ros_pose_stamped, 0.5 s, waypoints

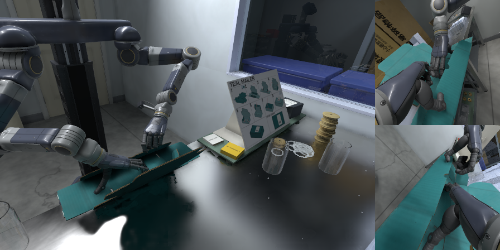R 502 -74 747, 26 0 -97, 4 100 1, 96, tips 15 -37 106, 20 131 107, 5 131 108, -13 131 105, -31 125 83. L 461 61 797, 20 -29 -94, -55 76 -35, 30, tips 17 -16 107, 16 -78 107, 6 -44 75, -9 -40 66, -21 -39 60. Base. Camera 1018 -271 1275, -63 60 -49, 67 74 5
right_pose: {position: {x: 0.5015, y: -0.0742, z: 0.7467}, orientation: {x: 0.021, y: 0.991, z: 0.003, w: 0.130}}
right_gripper: {position: 0.0960}
right_thumb: {thumb_x: 0.0151, thumb_y: -0.0369, thumb_z: 0.1057}
right_index: {index_x: 0.0199, index_y: 0.1306, index_z: 0.1066}
right_middle: {middle_x: 0.0049, middle_y: 0.1305, middle_z: 0.1078}
right_ring: {ring_x: -0.0127, ring_y: 0.1306, ring_z: 0.1046}
right_little: {little_x: -0.0311, little_y: 0.1251, little_z: 0.0834}
left_pose: {position: {x: 0.4614, y: 0.0608, z: 0.7972}, orientation: {x: -0.303, y: 0.936, z: -0.172, w: 0.053}}
left_gripper: {position: 0.0302}
left_thumb: {thumb_x: 0.0167, thumb_y: -0.0158, thumb_z: 0.1071}
left_index: {index_x: 0.0159, index_y: -0.0781, index_z: 0.1071}
left_middle: {middle_x: 0.0061, middle_y: -0.0440, middle_z: 0.0745}
left_ring: {ring_x: -0.0095, ring_y: -0.0402, ring_z: 0.0659}
left_little: {little_x: -0.0214, little_y: -0.0391, little_z: 0.0598}
base: {forward: 0.0000, left: 0.0000, turn_left: 0.000}

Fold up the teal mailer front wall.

right_pose: {position: {x: 0.4984, y: -0.0740, z: 0.7365}, orientation: {x: 0.014, y: 0.992, z: -0.002, w: 0.128}}
right_thumb: {thumb_x: 0.0172, thumb_y: -0.0349, thumb_z: 0.1077}
right_index: {index_x: 0.0265, index_y: 0.1236, index_z: 0.1110}
right_middle: {middle_x: 0.0059, middle_y: 0.1275, middle_z: 0.1098}
right_ring: {ring_x: -0.0126, ring_y: 0.1313, ring_z: 0.1045}
right_little: {little_x: -0.0307, little_y: 0.1246, little_z: 0.0840}
left_pose: {position: {x: 0.4365, y: 0.0631, z: 0.8022}, orientation: {x: -0.303, y: 0.936, z: -0.169, w: 0.055}}
left_gripper: {position: 0.0290}
left_thumb: {thumb_x: 0.0131, thumb_y: -0.0175, thumb_z: 0.1065}
left_index: {index_x: 0.0157, index_y: -0.0779, index_z: 0.1070}
left_middle: {middle_x: 0.0061, middle_y: -0.0440, middle_z: 0.0746}
left_ring: {ring_x: -0.0096, ring_y: -0.0400, ring_z: 0.0658}
left_little: {little_x: -0.0210, little_y: -0.0392, little_z: 0.0586}
